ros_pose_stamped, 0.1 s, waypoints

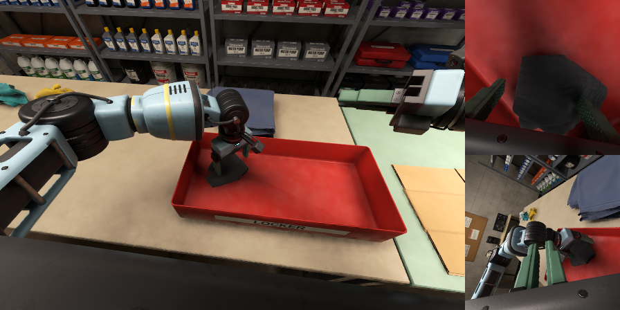R 487 -164 1136, 44 85 -29, 46 -48 -75, 11. L 521 52 859, 0 -1 -100, -71 71 0, 101. Base. Head 7 52. Camera 177 9 1332, 62 8 -78, 12 -99 0
right_pose: {position: {x: 0.4869, y: -0.1641, z: 1.1359}, orientation: {x: -0.798, y: -0.083, z: -0.325, w: 0.501}}
right_gripper: {position: 0.0105}
left_pose: {position: {x: 0.5215, y: 0.0521, z: 0.8587}, orientation: {x: 0.382, y: -0.924, z: 0.004, w: 0.002}}
left_gripper: {position: 0.1007}
base: {forward: 0.0000, left: 0.0000, turn_left: 0.000}
head: {pan: 0.121, tilt: 0.899}

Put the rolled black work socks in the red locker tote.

right_pose: {position: {x: 0.4873, y: -0.1642, z: 1.1353}, orientation: {x: -0.798, y: -0.081, z: -0.325, w: 0.501}}
left_pose: {position: {x: 0.5215, y: 0.0521, z: 0.8487}, orientation: {x: 0.382, y: -0.924, z: 0.004, w: 0.003}}
base: {forward: -0.0001, left: -0.0003, turn_left: 0.000}
head: {pan: 0.120, tilt: 0.898}
